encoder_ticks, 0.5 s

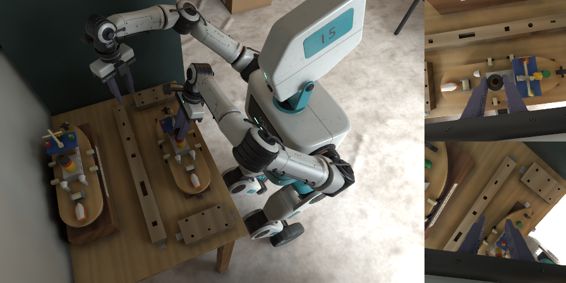R joints 131 33 -114 60 -61 108 -93, 523 -294 269, 0 0 -100, -89 -45 0, 42. L joints 128 -11 -95 82 -71 84 -89, 393 -140 175, 34 0 -94, -1 -100 0, 32. Torso joints 230. Base. Camera 518 437 1011, -22 -50 -84, -92 40 0
3543,2424,756,2731,1357,3273,994,42,3504,1917,965,2983,1238,3003,1035,32,230,0,0,2048

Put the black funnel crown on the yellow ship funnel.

3543,2424,756,2731,1357,3273,994,42,3499,1917,960,2990,1233,2996,1041,0,230,0,0,2048
